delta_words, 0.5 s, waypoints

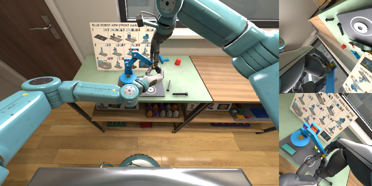R 71 263 376, 0 94 -34, 1 34 94, 69, tips 15 9 124, 24 93 124, 7 94 125. L 73 305 389, 3 -1 100, -100 -6 3, 8, tips 17 -35 124, 24 -58 125, 10 -58 125. Base. Camera 1274, 0 80 60, 100 0 0

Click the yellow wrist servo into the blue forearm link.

R left 2 down 4 near 1 tipnear 2 ccw 1 close 20t500500500i499480500m499479499 L left 3 up 1 away 8 tipaway 0 close 8t502466483i498514494m495516492
